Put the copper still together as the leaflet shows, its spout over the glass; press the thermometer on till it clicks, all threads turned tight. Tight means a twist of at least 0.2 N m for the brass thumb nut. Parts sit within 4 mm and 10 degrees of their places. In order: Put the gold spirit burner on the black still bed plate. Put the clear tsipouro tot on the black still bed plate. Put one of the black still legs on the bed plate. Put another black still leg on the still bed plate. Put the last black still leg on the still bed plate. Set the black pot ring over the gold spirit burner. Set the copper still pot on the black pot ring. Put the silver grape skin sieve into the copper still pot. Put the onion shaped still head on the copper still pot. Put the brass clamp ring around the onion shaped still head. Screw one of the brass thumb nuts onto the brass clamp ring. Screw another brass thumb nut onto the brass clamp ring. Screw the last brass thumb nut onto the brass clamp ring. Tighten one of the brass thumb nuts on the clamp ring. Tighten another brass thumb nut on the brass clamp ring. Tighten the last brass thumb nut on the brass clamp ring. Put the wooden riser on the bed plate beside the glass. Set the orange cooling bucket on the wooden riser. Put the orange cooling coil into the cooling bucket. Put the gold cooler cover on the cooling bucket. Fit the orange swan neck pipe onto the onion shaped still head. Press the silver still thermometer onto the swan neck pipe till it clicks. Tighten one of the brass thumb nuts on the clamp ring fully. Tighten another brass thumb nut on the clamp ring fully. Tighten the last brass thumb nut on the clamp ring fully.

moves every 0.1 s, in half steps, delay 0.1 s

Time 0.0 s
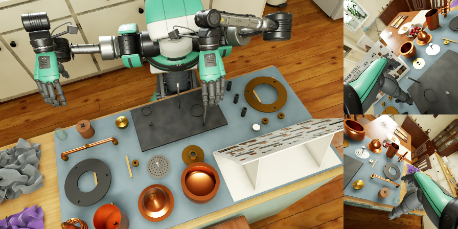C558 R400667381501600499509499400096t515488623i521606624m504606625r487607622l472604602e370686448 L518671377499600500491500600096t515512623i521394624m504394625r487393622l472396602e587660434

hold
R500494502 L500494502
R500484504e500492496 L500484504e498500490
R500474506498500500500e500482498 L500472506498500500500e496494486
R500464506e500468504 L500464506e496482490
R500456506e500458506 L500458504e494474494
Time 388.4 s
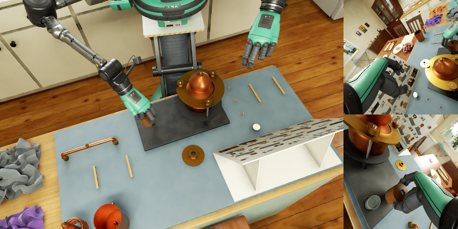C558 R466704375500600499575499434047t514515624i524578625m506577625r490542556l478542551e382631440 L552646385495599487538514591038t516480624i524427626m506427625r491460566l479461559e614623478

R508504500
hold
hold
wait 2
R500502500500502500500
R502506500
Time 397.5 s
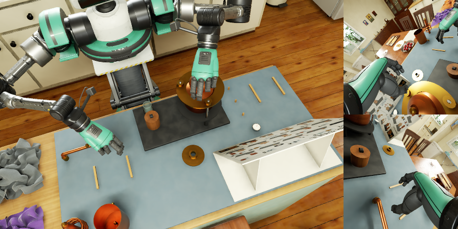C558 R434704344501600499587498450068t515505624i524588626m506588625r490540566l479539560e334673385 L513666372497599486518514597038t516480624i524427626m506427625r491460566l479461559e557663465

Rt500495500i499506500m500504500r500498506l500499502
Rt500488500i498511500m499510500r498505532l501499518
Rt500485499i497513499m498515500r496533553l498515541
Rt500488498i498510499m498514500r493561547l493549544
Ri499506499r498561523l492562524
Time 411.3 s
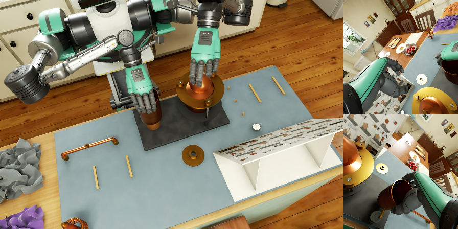C558 R470681377501600500532499405076t514502625i521592625m504593625r488588622l472590609e382646371 L512646371497599486518514597038t516480624i524427626m506427625r491460566l479461559e554656454

R500500500
hold
hold
R500500502t501532498i499480500m501489499r501496500
Rt500511501i499493501m500496500r500499500
Rt500499500i500501500m500501500r500501500
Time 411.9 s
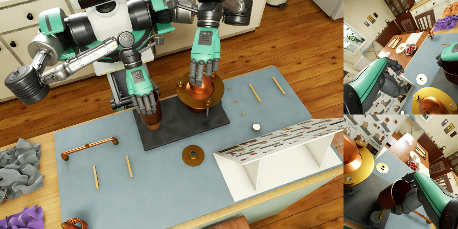C558 R470682377501600500532499405076t514501625i521592625m504593625r488588622l472590609e382647371 L512646371497599486518514597038t516480624i524427626m506427625r491460566l479461559e554656454

Rt500499500i500501500m500501500r500501500l500502500
Rt500499500i500502500m500502500r500502500l500503499
Rt500498500i500502500m500502500r500503500l500503499
Rt500495500i500506500m500506500r500508500l500506497
Rt500492499i500507500m500507500r500512500l500511495
Rr500511500l500508496
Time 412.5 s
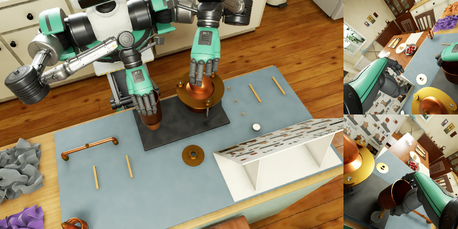C558 R470682377501600500532499405089t514495625i521599625m504599626r487595622l473594607e382647371 L512646371497599486518514597038t516480624i524427626m506427625r491460566l479461559e554656454

Rl499507497
Rt501499500
hold
hold
R500488500i499500500
R498476500e502486504
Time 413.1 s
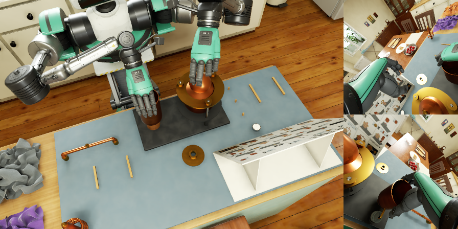C558 R470682377501600500532499405096t515490624i521603625m503603626r487604622l472602603e382647371 L512646371497599486518514597038t516480624i524427626m506427625r491460566l479461559e554656454

R498466500e496468506
R500458500e494454514
R500460502e496462512
R498474502
R500484500
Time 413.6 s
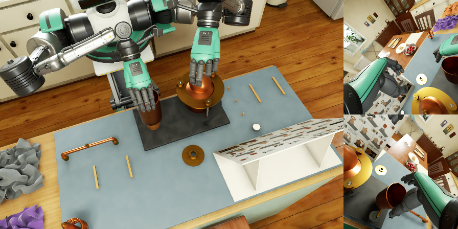C558 R470673377501600500532499405096t515491624i520603625m503603626r487604622l472602603e382639373 L512646371497599486518514597038t516480624i524427626m506427625r491460566l479461559e554657454

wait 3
Ri501500500
Rm501500500r500498500
Rt500499500i502501500m501501500r500479499l501492504
Rt500498499i502502499m502502499r501452486l504464505
Rt500497499i502502499m502503500r503441456l507440485
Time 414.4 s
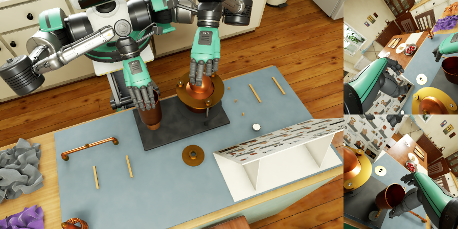C558 R470671377501600500532499405096t515490624i522603625m504603626r487598622l472601604e382638373 L512646371497599486518514597038t516480624i524427626m506427625r491460566l479461559e554656454

Rr503461448l506447457
Rt500499500i501504499r502485464l502475454
hold
Rr500500498
R498498498t500503501i500498501m500497500r500501496l501500496
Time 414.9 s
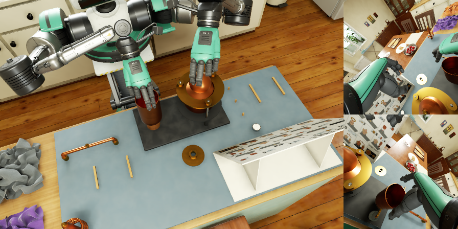C558 R470672377501600500532499405096t515488623i524604625m506606625r490540570l478539563e382638373 L512646371497599486518514597038t516480624i524427626m506427625r491460566l479461559e554656454

R492496488t500508502i500491501m500492500
R486496476t500512502i500488501m500489500r500500497
R473492453t500511501i500490500m500488500
R461488435t500510500i500491500m500488500
R454486421t499508499i500491499m500488500
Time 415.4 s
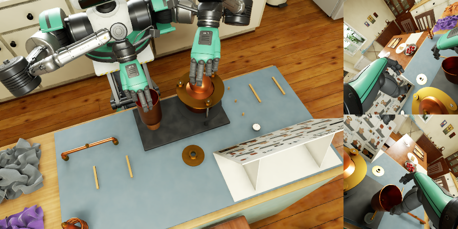C558 R467671371501600499532499405079t516499625i524592626m506595625r490540566l479539559e377639373 L512646371497599486518514597038t516480624i524427626m506427625r491460566l479461559e554656454

R450486413t500509500i500491500m500488500
R450486409500502500500t500509500i500490500m500488500e444512505
R450488409t500510500i500488500m500489500e452508507
R450492411t500509500i500495500m500495500
R448496411t500509500i500495500m500496500
